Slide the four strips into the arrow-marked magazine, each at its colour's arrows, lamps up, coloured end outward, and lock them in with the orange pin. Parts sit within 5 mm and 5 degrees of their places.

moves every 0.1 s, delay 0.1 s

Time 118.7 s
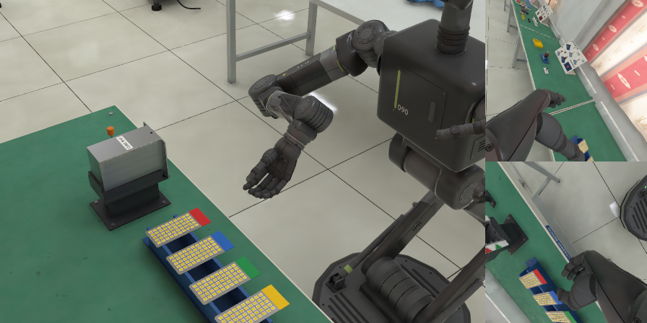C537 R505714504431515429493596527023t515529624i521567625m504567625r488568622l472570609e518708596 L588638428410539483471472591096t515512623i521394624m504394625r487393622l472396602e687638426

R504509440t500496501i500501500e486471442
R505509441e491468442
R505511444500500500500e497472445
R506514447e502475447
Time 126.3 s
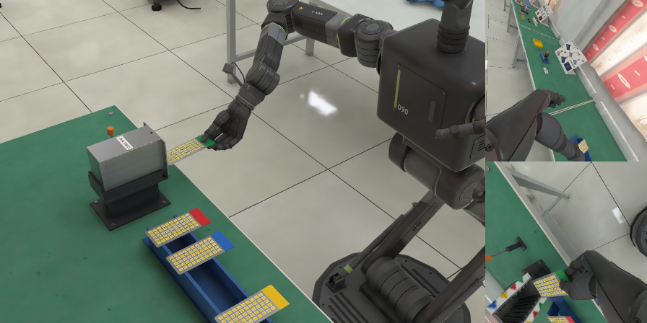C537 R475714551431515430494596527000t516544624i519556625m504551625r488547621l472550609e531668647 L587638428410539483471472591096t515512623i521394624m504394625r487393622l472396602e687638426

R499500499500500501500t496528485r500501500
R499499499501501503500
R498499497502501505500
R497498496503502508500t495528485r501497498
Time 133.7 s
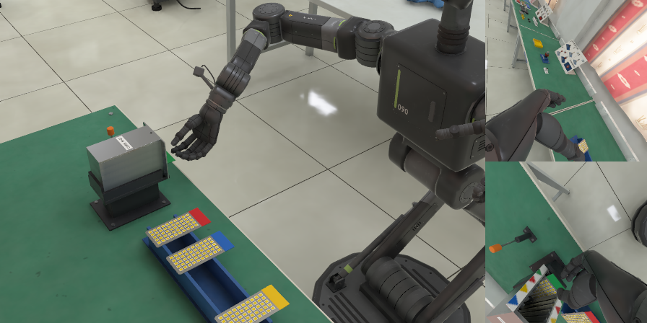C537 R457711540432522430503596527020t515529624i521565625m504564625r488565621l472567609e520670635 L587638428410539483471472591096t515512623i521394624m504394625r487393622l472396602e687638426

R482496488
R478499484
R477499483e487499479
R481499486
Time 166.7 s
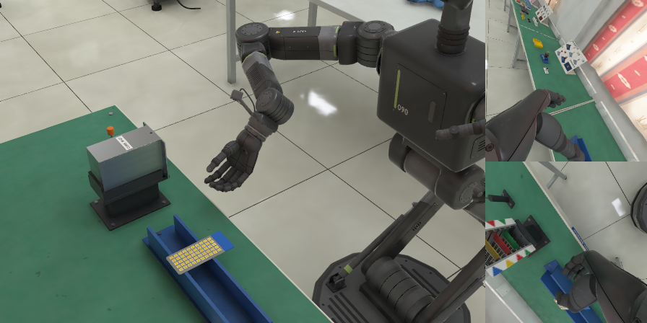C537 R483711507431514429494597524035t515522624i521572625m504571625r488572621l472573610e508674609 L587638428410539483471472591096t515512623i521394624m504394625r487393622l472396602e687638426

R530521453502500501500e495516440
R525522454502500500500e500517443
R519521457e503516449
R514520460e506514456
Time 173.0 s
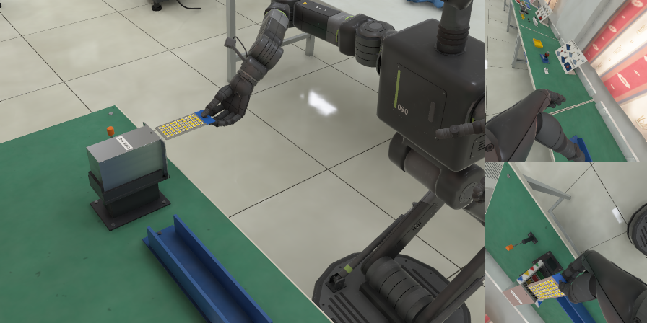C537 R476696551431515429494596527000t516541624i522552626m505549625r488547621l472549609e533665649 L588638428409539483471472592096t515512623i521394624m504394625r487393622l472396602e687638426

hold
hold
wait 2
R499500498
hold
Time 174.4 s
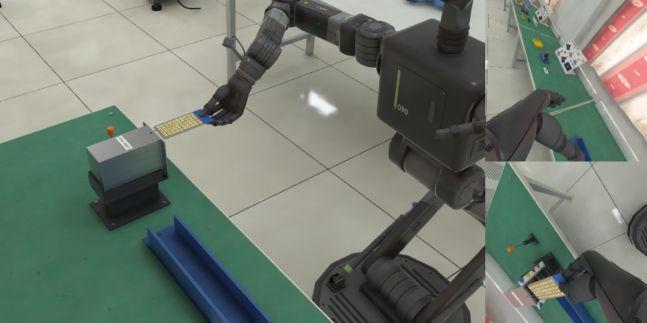C537 R475696552431515430494596527000t516541624i522552626m505549625r488547621l472549609e533665649 L587638428410539483471472591096t515512623i521394624m504394625r487393622l472396602e687638426

R495502496497501498500
R495501496498500499500
R494500496498500499500
R494500495
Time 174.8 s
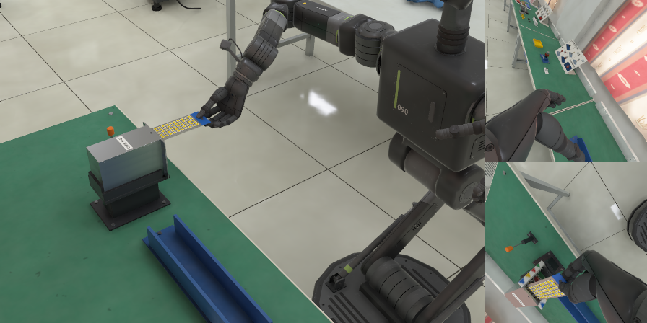C537 R473696550431514429496597523000t516541624i522552626m505549625r488547621l472549609e533665649 L587638428410539483471472591096t515512623i521394624m504394625r487393622l472396602e687638426

R494500495
R494500496
R494499497
R496499497
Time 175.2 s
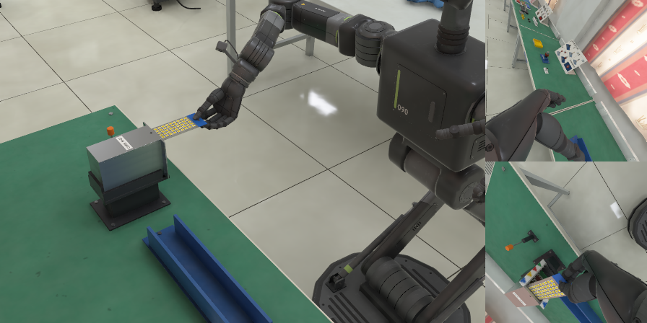C537 R471697549431514429497597522000t516541624i522552626m505549625r488547621l472549609e531665647 L587638428410539483471472591096t515512623i521394624m504394625r487393622l472396602e687638426

hold
hold
hold
R495500497t501529485r501496498
R490500493
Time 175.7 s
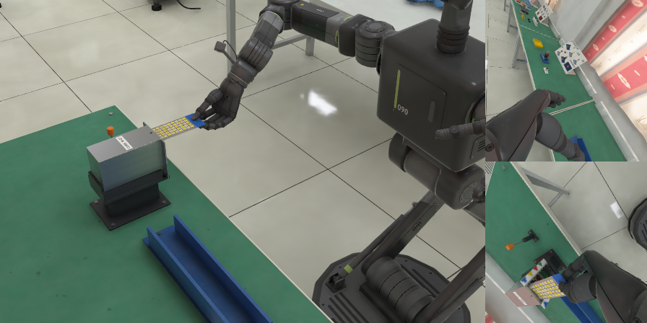C537 R471696548431514429497597522000t516541624i522552626m505549625r488547621l472549609e530665646 L587638428410539483471472591096t515512623i521394624m504394625r487393622l472396602e687638426

R482500488e487500487
R477500484e483499482
R474499481
R473499480
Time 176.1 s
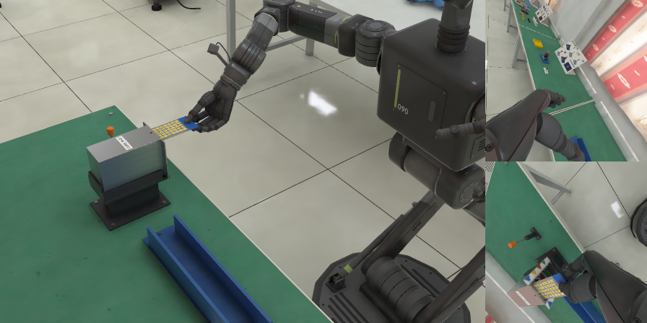C537 R465697545431514429497597522000t516541624i522552626m505549625r488547621l472549609e526666642 L587637428409539483471472591096t515512623i521394624m504394625r487393622l472396602e688638426

R474499481
R474499483
R479499486
R485499490
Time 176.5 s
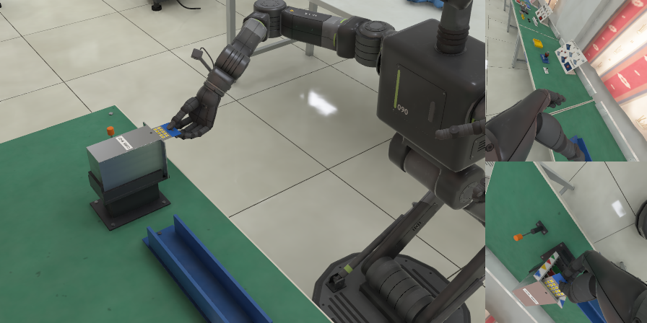C537 R455697537431514429497597522000t516541624i522551626m505549625r488547621l472549609e519666634 L587638428410539483471472591096t515512623i521394624m504394625r487393622l472396602e687638426

R493500494
R497500498
hold
hold
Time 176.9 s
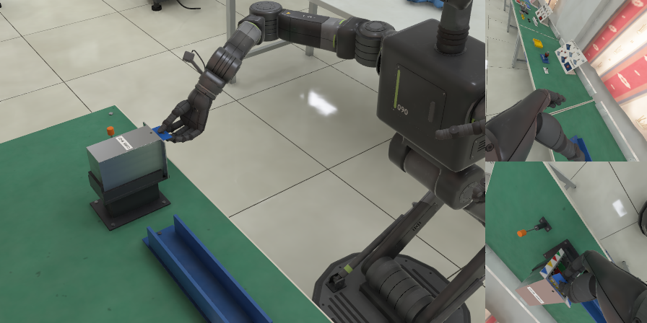C537 R451697534431514429497597522000t516541624i522551626m505549625r488547621l472549609e517667630 L587638428410539483471472591096t515512623i521394624m504394625r487393622l472396602e687638426

hold
hold
R500499501
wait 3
R499500499t500522490i498485493m500493496r500497498
R498500499t500508497i499495498m500498499r500499500
R498500499t500499500i500501500m500501500r500501500
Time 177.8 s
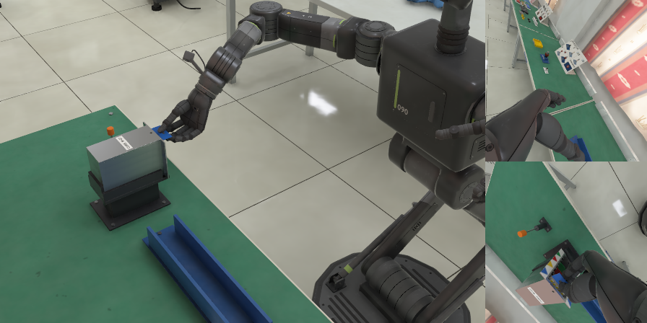C537 R451696535431514429497597522000t516541624i521552626m506549625r488547621l472549609e517667631 L587638428410539483471472591096t515512623i521394624m504394625r487393622l472396602e687638426

R498500499t500499500i500501500r500502500l500502500
Rt500499500i500502500m500502500r500502500l500503500
R500500500t500499500i500502500m500503500r500503500l500504500
R504500503t500495500i500507500m500507500r500507500l500506500
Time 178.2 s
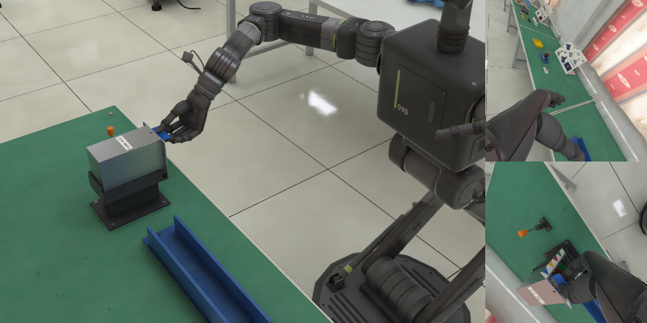C537 R450697534431514429497597522000t516538624i521554626m506551625r488549621l472551609e517667630 L587638428410539483471472591096t515512623i521394624m504394625r487393622l472396602e687638426

R509499507t499490500i500510500m500510500r500513501l499511500
R515496511499500500500i500507500m499509501r500511500l500508500
R517493513498499501500t499497500r500507500l500507500
R507490507497499501500m499502500l501505500
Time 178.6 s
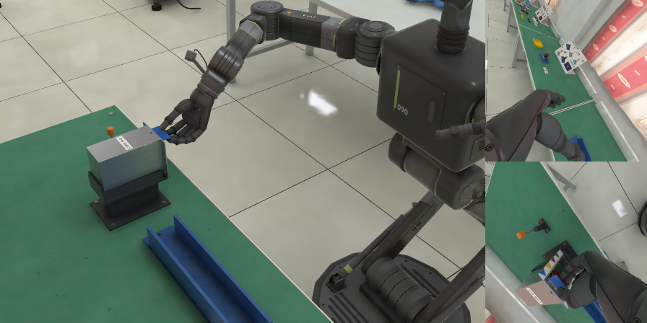C537 R453696536431514429496597522017t515529624i521563626m505561625r488561622l472561609e518667633 L587638428410539483471472591096t515512623i521394624m504394625r487393622l472396602e687638426

R494489498497499501500
R483492489498499500500
R479496485r499501500e489497485
R479499486
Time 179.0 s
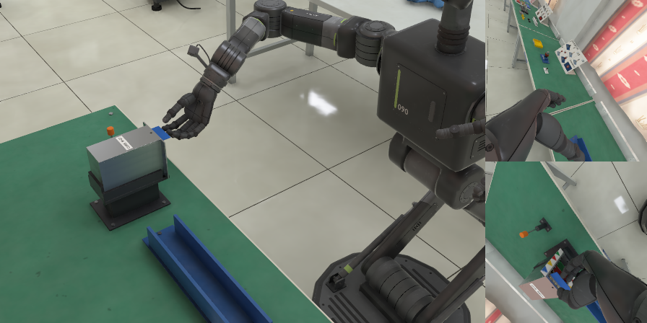C537 R453693537431510428495598519018t515530624i521563626m504563625r488563621l473566609e519666634 L588638428409539483471472591096t515512623i521394624m504394625r487393622l472396602e687638426

R482499488
R488500492
R493499494
R497499497
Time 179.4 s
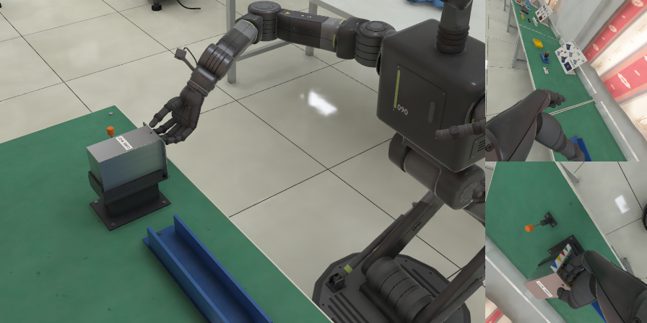C537 R446693532432511428495598519018t515530624i521563626m504563625r487564621l473566609e516666628 L587638428410539483471472591096t515512623i521394624m504394625r487393622l472396602e687638426

hold
hold
hold
R505499504t500495500i500506499m500506500r500506500l500506500
R511500508t500489500i500512499m500512500r500511500l500511500
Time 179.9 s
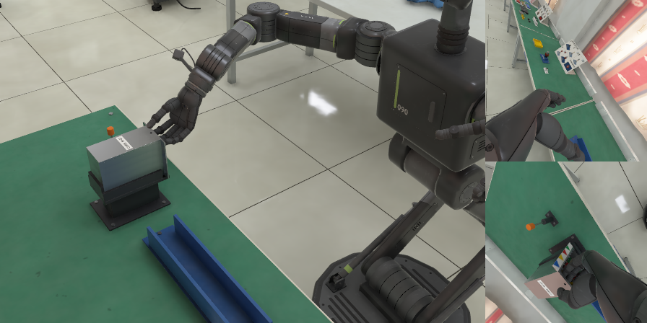C537 R445693531432511428495598519019t515530624i521563626m504563625r487564621l473566609e515666627 L587638428410539483471472591096t515512623i521394624m504394625r487393622l472396602e687638426

R522500516t500485500i500516500m500514500r501514500l500513500
R530500522498501499500t500483500i500517500m500516500r500516500l500517500
R528499526495504497500t500482500i500517500m500517500r500517500l500516499
R518500523492507494500t500482500i500517500m500518500r500517500l500515496
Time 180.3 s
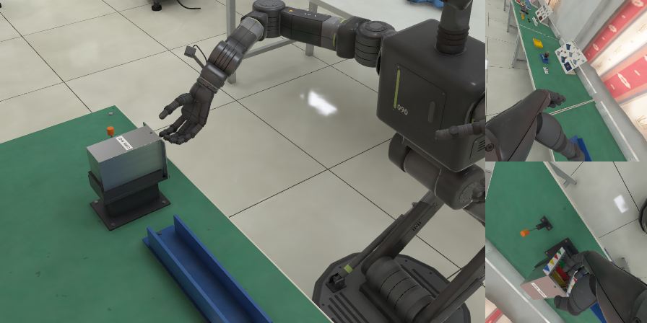C537 R454693538431510428496598517056t515512624i521583625m504582625r487583622l472586610e519666634 L587638428410539483471472591096t515512623i521394624m504394625r487393622l472396602e687638426

R506500518489509492500t500482500i500517500m500518500r500517500l500510496
R498500514487511491500t500487499i500510500m500514500r500511500l500508496
R493500512486512490500i500505500r500508500l500507496
R492500512486512490500i500502500
